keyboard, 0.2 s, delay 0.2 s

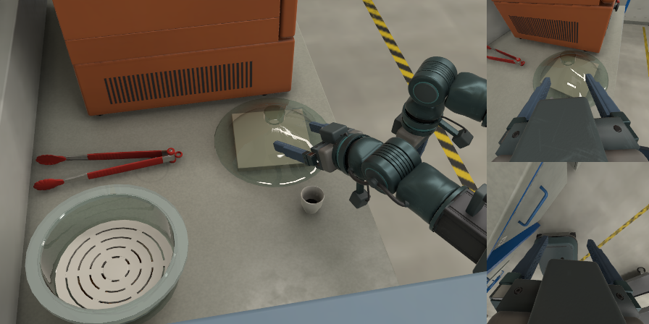R 311 864 705, 0 100 0, 69 0 73, 80. L 94 745 692, -49 50 71, 82 -1 57, 72. Camera 1696, -1 76 65, 100 1 0

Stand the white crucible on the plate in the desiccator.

L> d9 f7 s36 k2 e7 l1
